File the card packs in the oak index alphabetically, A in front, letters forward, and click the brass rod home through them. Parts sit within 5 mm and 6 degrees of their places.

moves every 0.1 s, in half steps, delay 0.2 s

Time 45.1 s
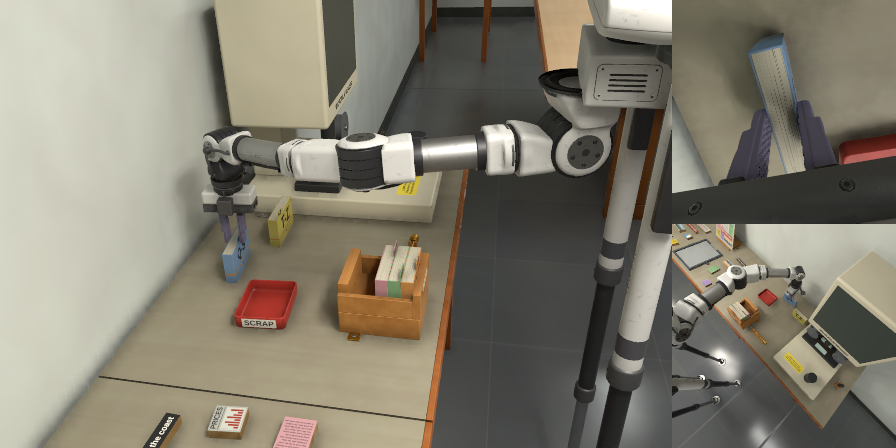C530 R431686562500600500599500488024e503617508

R540434477
R561438463499502499500
R576452453496504499500
R583462451
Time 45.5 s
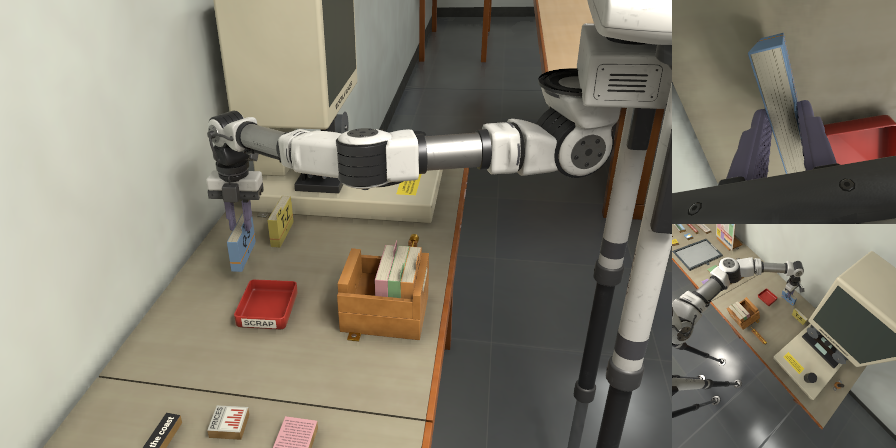C530 R437675558499600500599501487024e504611500

R587466449499502499500
R585468448499504499500
R585468448496504499500
R585468451
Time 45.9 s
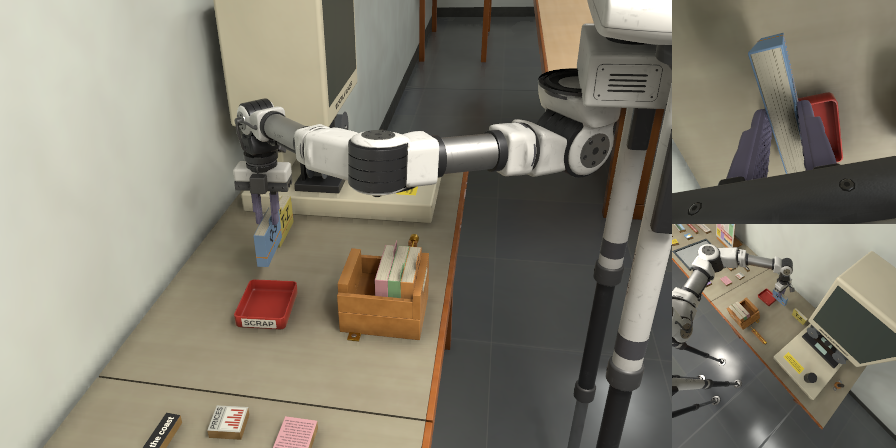C530 R455667548499600498599501485024e509604479

R585468451499502499500
R585468448497504500500e545482433
R585468448496504499500
R584468449
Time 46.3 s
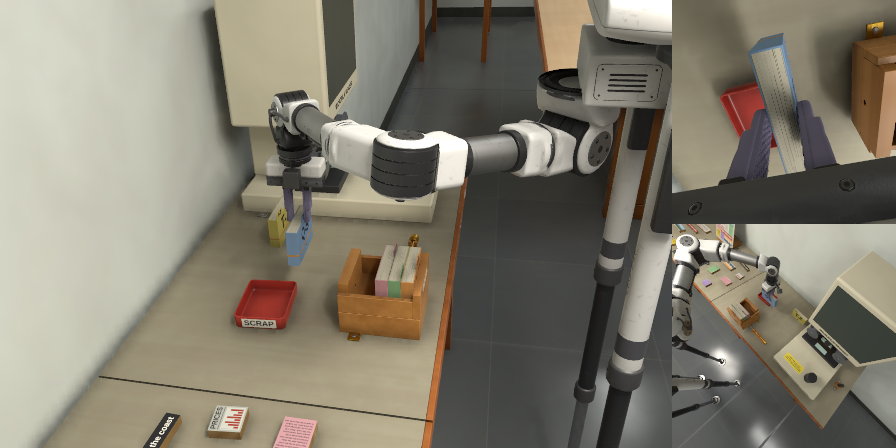C530 R473660537498600496598501482024e517598462

R584468449499504499500
R587468449497504500500
R584468449496504499500
R578472452
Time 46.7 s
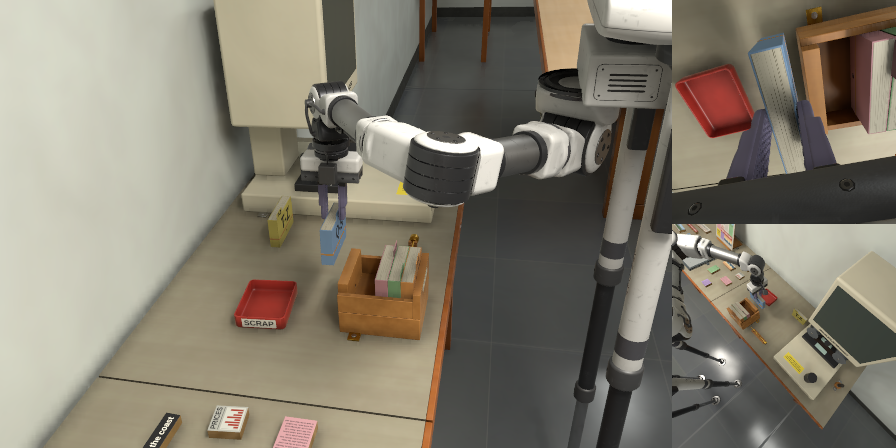C530 R491654525498600494598501480024e529594449

R559490465499502499500
R540510477
R519512491
R506504497
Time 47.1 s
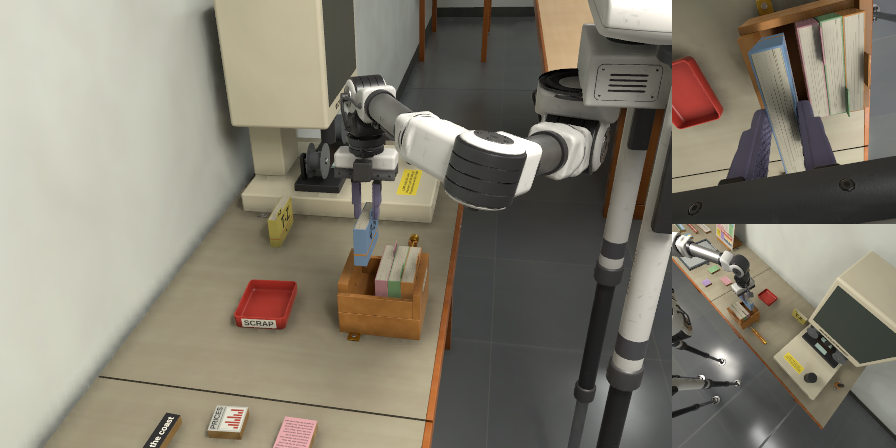C530 R507651516498600492597500478024e542590437

hold
hold
R500520503496500502500
R502540504493500502500
R502550504
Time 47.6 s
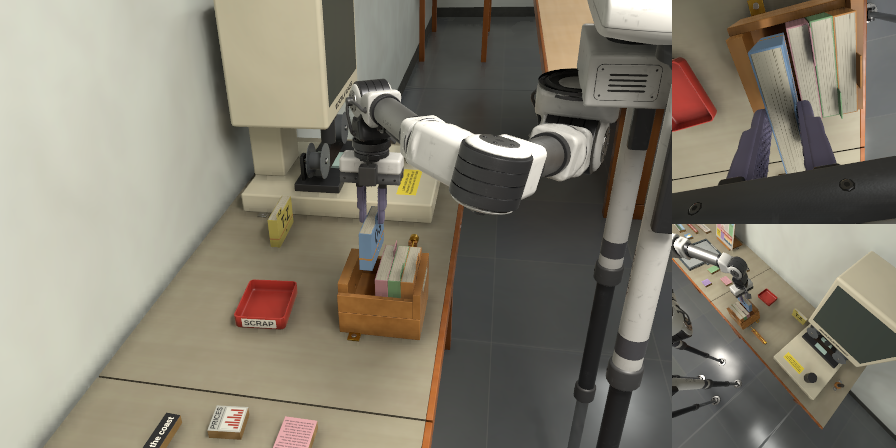C530 R507652516498600491598500478024e543591437

R503550503
R502538504
R502522504
R501516501504500498500
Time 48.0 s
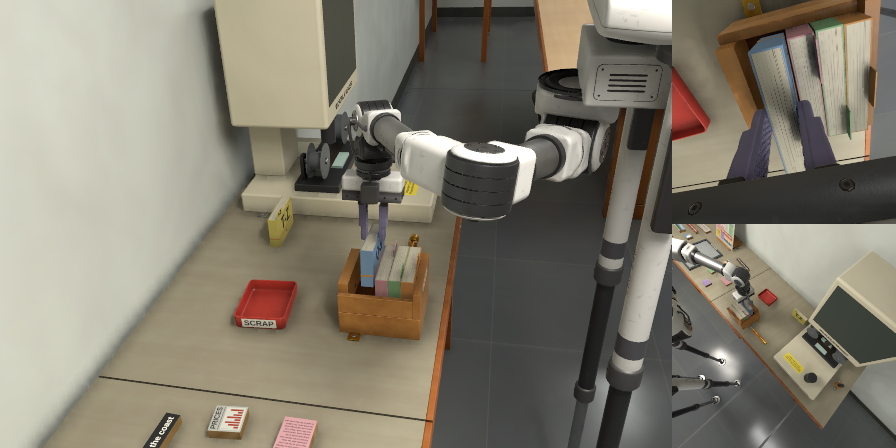C530 R508662516498599489598500478024e540594438

R501518496511500497500
R501526493517500496500
R502532491517500496500
R503526494
